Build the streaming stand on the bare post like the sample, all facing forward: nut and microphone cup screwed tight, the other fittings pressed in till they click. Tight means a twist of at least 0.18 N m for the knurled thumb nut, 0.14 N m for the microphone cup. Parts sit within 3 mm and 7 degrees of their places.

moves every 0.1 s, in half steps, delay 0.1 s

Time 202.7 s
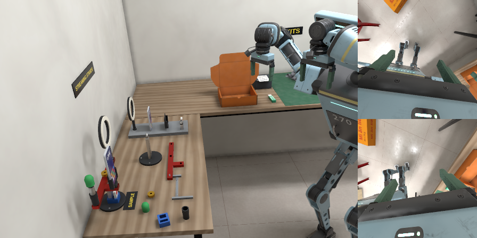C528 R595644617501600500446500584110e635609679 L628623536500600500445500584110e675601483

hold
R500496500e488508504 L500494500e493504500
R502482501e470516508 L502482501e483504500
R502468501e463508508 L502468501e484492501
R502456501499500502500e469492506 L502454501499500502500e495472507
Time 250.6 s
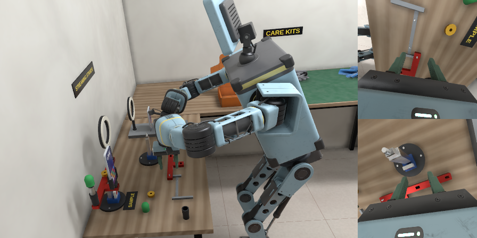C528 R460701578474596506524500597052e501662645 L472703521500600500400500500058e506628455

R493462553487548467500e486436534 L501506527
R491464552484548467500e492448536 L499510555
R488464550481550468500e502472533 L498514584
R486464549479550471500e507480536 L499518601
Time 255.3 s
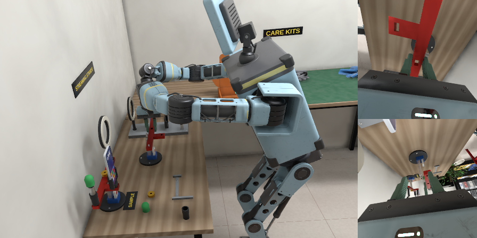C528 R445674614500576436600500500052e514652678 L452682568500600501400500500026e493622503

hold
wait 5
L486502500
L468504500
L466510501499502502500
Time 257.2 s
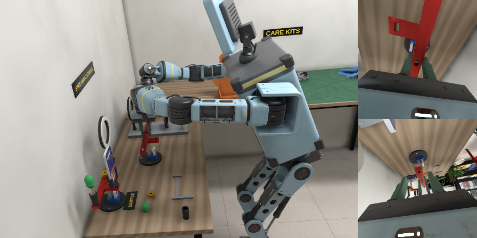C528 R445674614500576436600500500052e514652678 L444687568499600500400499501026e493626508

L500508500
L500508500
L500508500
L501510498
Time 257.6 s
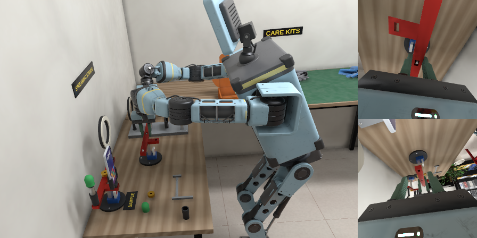C528 R445674614500576436600500500052e514652678 L444689568499600500400499501026e492627508

L501510498
L501510498
L501510498
L501510498
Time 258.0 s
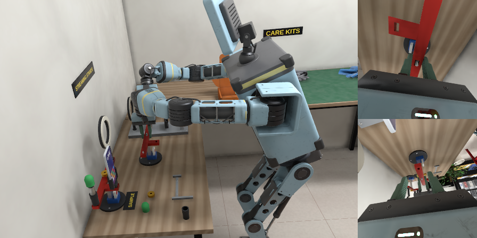C528 R445674614500576436600500500052e514652678 L444691568499600501400499501026e492628508

L501506498
hold
L501506498
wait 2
R501516484
R503536468
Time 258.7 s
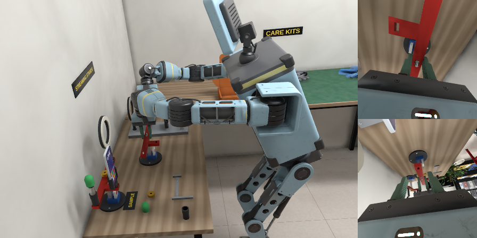C528 R445674613500576436600500500052e514653677 L444691568499600501400499501026e492628508

R503550456501500498500
R501554452
R501554452
R501548460500498500486
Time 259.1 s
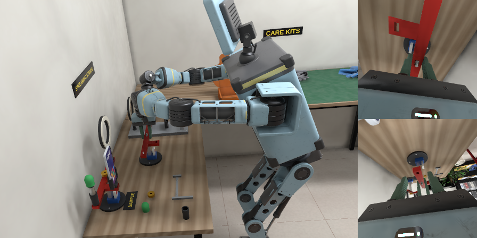C528 R446685604501577436600499500052e513659673 L444691568499600501400499501026e492628508

R499536470
R500526478
R501514488
hold
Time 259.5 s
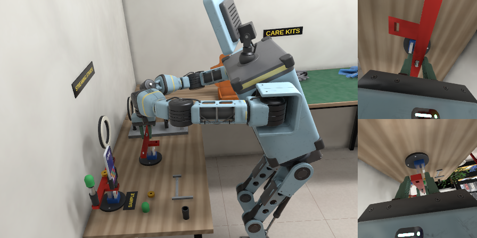C528 R446693598501577436600500501038e512662670 L444691568499600501400499501026e492628508

hold
R499500502500502500462
hold
hold
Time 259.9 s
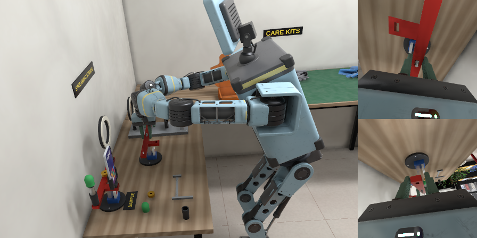C528 R446693598500577436600500500026e512662670 L444691568499600501400499501026e492628508

hold
hold
hold
L500498500500500500500
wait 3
L500500500500500500520
hold
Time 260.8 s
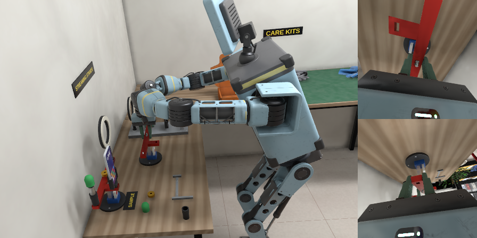C528 R446693598500577436600500500026e512662670 L444691568499600501400499501028e492628508

hold
hold
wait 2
L500482500
L501460498498498499500
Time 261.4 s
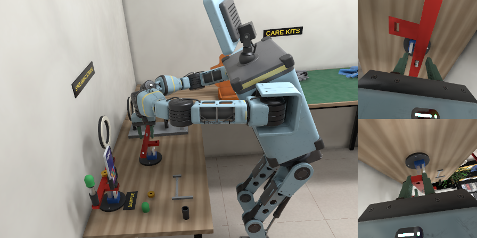C528 R446693598500577436600500500026e512662670 L444691568499600501400499501046e492628508

L502446494500494500500
L504448483500488500500
L506464448500472500500
L509484416498456499512
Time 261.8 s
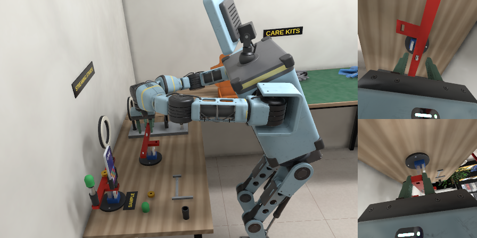C528 R446693598500577436600500500026e512662670 L445680565499600500400499494046e493622502

L508500396498446499500
L510508393498444499500
L512514394500444500500
L511520396501446498500
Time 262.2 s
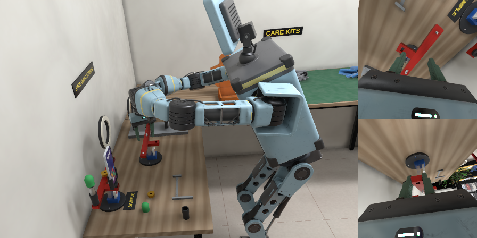C528 R446693598500577436600500500026e512662670 L447680543499600500411499455058e496621480

L511530399499446497500
L511538403499446497500e529508426
L510548408498444499500
L508558414500444500500
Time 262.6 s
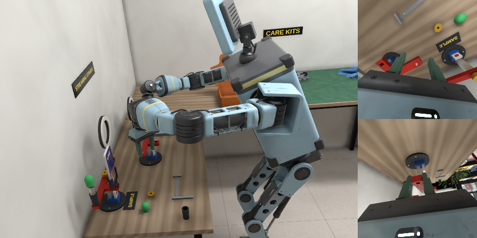C528 R446693598500577436600500500026e512662670 L449687521500600500437500423058e502623463

L507572422500446500500
L508580432498446499500
L506586446498448499500
L504586459500450500500
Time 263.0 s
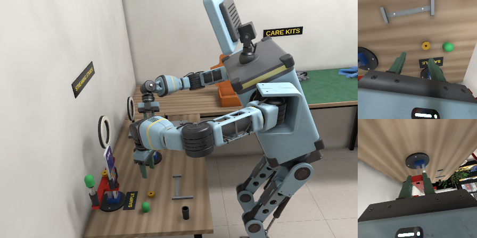C528 R446693598500577436600500500026e512662670 L451703505501600499473500404058e507631454

L503572475500460500500
L501550488500472500500
L499526497500486500500
hold
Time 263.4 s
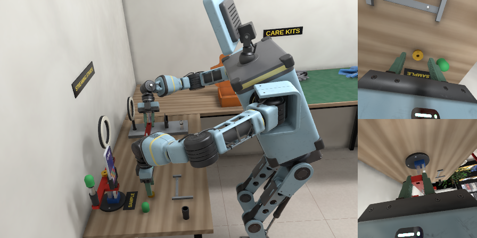C528 R446693598500577436600500500026e512662670 L452717500501600500500500400058e507637454

hold
hold
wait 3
L498516499502500501500
L498532499502500501485
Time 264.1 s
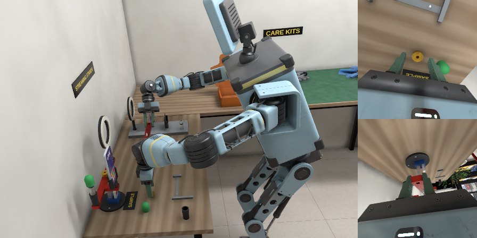C528 R446693598500577436600500500026e512662670 L452718500501600500500500400058e507638454

L498536499
L497528501e498506506
L500516500
hold
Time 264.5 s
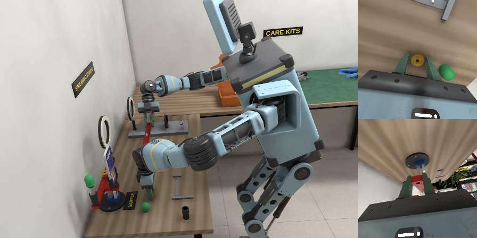C528 R446693598500577436600500500026e512662670 L451724500500600500500500400043e507640455

L500504500500500500460
L500504500500500500460
L501502503502500501471
L502502501
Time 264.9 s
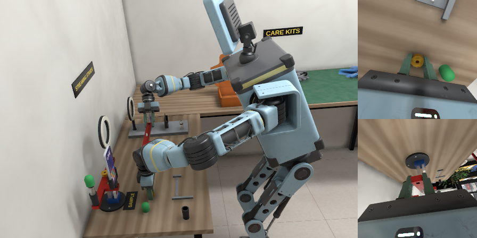C528 R446693598500577436600500500026e512662670 L451724500500600500500500400029e507640455

hold
hold
L504480505500494500500
L508454510500484500500
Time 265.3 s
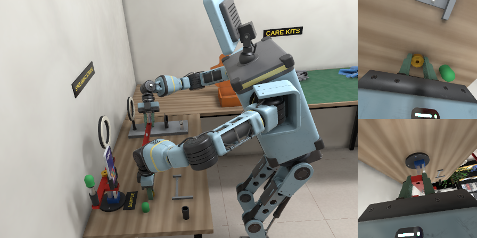C528 R446693598500577436600500500026e512662670 L452723500500600500502500400029e507639455

L515428527500468500500
L527418545501454498500
L534414557501448498500
L533420562499448497500
